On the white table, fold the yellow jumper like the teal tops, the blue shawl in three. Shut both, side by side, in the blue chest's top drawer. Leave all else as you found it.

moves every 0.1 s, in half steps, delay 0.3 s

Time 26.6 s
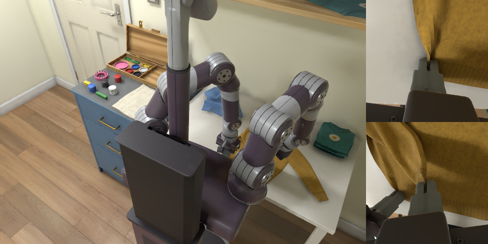C543 R592732448463587533565550443002e593618411 L553748454500600500575500434002e533624447

R526500474 L506476494515500514500
R527504475500500500500 L507480492516500516500
R527508475 L510486490514500517500
R529510474 L514490488514500517500
R526510474 L514492488514500517500
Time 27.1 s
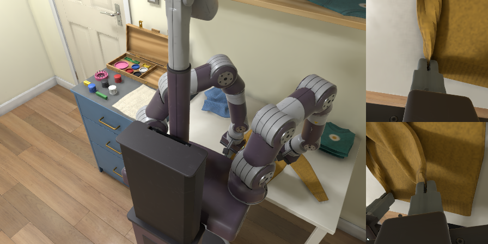C543 R599733441462586533565550443002e599619407 L555743452488599511574517435002e534623440

R526508476 L511496487514500517500
R524506477 L509502488514500517500
R522506478 L508504491513500515500
R522508478 L508506491513500515500
R522508478 L510504490513500515500
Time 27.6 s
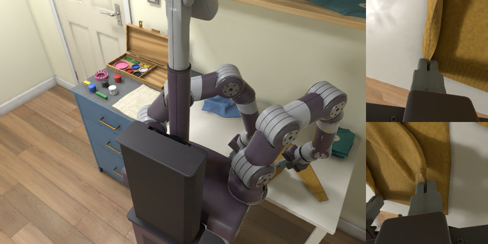C543 R607736434462586534565550443002e605622403 L559742448472593525570538439002e540628432

R522508478 L507504489513502515500
R513504486 L503502494
L499500498504500502500
hold
hold
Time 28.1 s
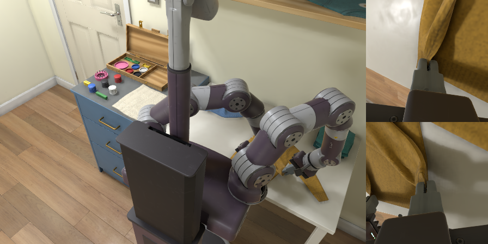C543 R614738428462586533565550443002e609624399 L562743446460585535564553444002e546637427

hold
hold
hold
hold
hold
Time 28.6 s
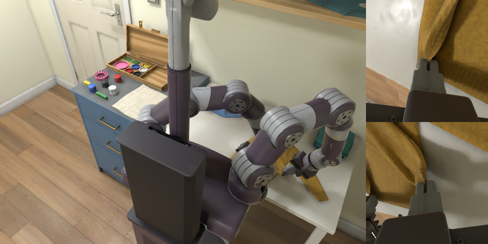C543 R613738429463587533565550443002e609624399 L561743446460585535564553444002e546637427

L500500496
L503504494500500500510
L502502496500500500507
hold
L499498498
L499498498500500500511
hold
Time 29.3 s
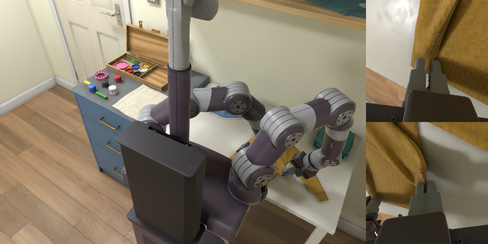C543 R613738429463587533565550443002e609624399 L562744445460585535564553444009e546638426

L497498499
hold
L497496499499500498500
L504484495498500497500
L508470491494500494504
L509464488493500492500
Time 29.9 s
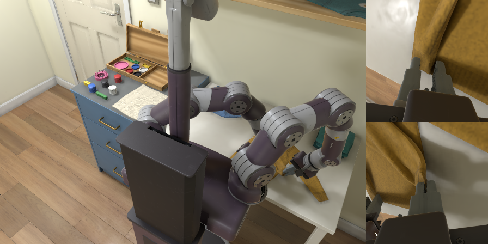C543 R613738429463587533565550443002e609624399 L562744445460585535564553444020e546637426

L507464492493500492503
L492456507487500485500
L476446523480500477503
L467442530478500473500
L463444532478500473503
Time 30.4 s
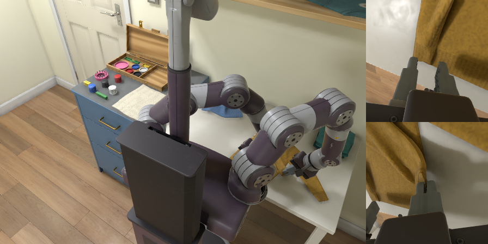C543 R613738429463587533565550443002e609624399 L564736443466589530567545441027e540626428

R497498499 L457454538480500477500
L450468546484498484503
L448474550488498486500
L448474550488500486504
L446474551488500486500
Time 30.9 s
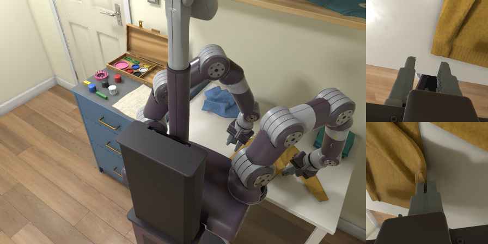C543 R613738429463587533565550443002e609624399 L555722453489599511574516435036e521607440

L445474552488500486503
L446474551488500486500
L449474552489500485503
L447474553489500485500
Re499500498 L449476547488500486500e463486528
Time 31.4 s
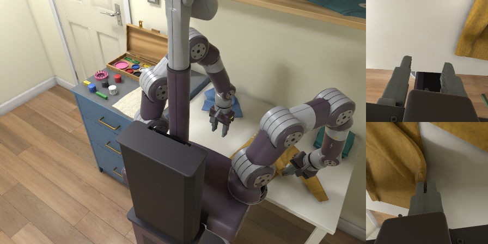C543 R613738429463587533565550443002e609624399 L541715467502600498575497434043e504600448

L468484529
hold
hold
L499498498500500500500
hold
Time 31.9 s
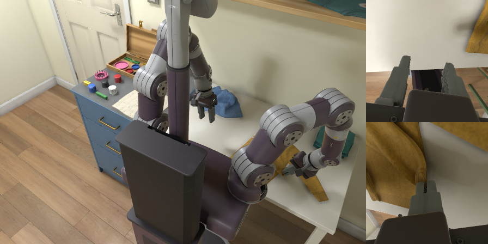C543 R613738429463587533565550443002e609624399 L531710479514598489574482435046e496597453

hold
R485482502497494495500
R471466505492490491500
R465460506491488489500
R465460508491488489500
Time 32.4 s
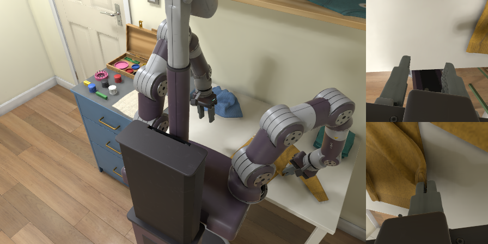C543 R613738429463587533566550443002e607623400 L531710479513598489574482435046e496598453

R467462507491488489500
R467462507491486489500
R464472509492484486500
R457480513491480484500
R452484513491480484500
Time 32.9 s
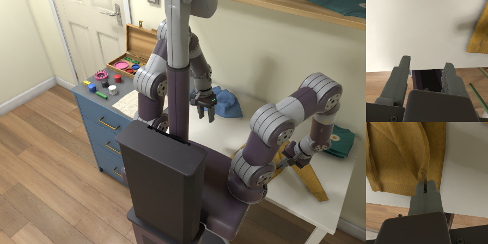C543 R604727431471593521577536447002e593611403 L531710479513598488574483435046e496598453

R455486514492480486500
R457486513494480485500
R457488513494480485500
R457496513493478483500
R458506515494478481500
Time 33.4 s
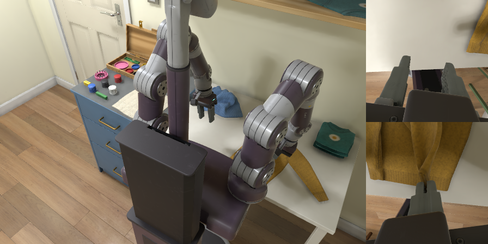C543 R593723435482598509589520460002e580604406 L531710479513598488574483435046e496598453

R461510516495478480500
R461508517498478480500
R459508516498478480500
R461510516496478481500
R467520512498478480500
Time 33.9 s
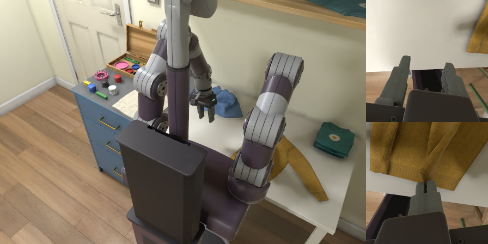C543 R581723440500600500598500479002e569603413 L531710479513598488574483435046e496598453

R473530509501480481500
R476532507502480483500
R478532506502480483500
R478532506502480483500
R478528506503482485500
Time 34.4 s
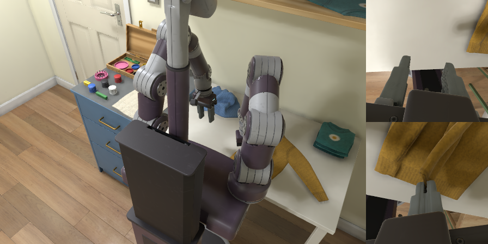C543 R572729444519598500598481499002e558610416 L531710479513598488574482435046e496598453

R488516502501490490500
R496504500501496497500
hold
hold
hold
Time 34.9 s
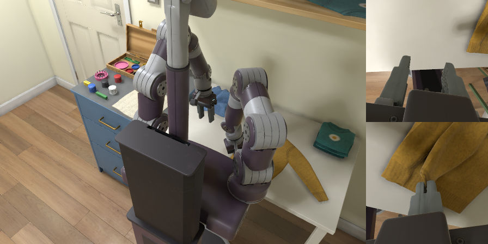C543 R567736445531595504594469512002e552617417 L530710479513598488574482435046e496598453

hold
R497508499502498495500
R495516498501494490500
R493518499501494490500
R493518499503494489500
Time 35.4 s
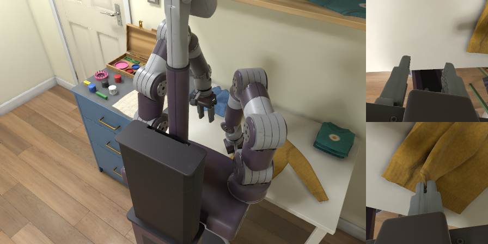C543 R567737445532595505594468513002e552618417 L531710479513598488574482435046e496598453

R493520499503494489500
R493516499502494492510
R496510500502496496507
R499502498502498499506
hold
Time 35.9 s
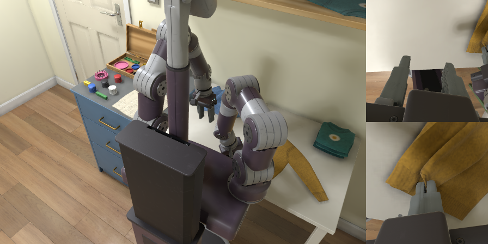C543 R565742446541591508589458518012e547625417 L530710479513598488574482435046e496598453

hold
hold
R499498498
R492486498499502503500
R485472497498504505504
R481466499497504506500
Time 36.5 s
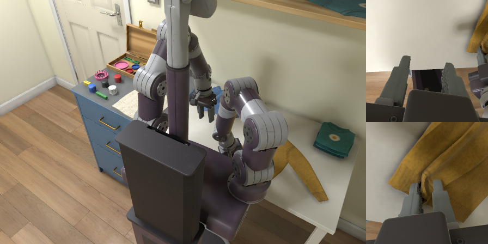C543 R565743446541591509589458518018e547626417 L530710479513598488574482435046e496598453

R483468498497504506500
R489480497
hold
hold
hold
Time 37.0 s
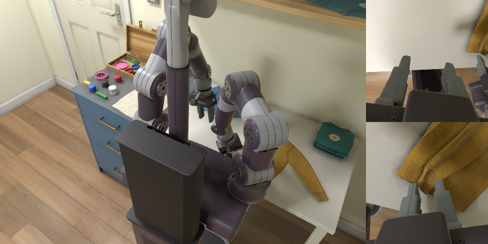C543 R561736445537593507591462516022e547618415 L530710479513598488574482435046e496598453

R500498500
hold
R505490497500506504500
R514476492501516511500
R521468488501520513504
R524464489499522514500
R522464490500524516500
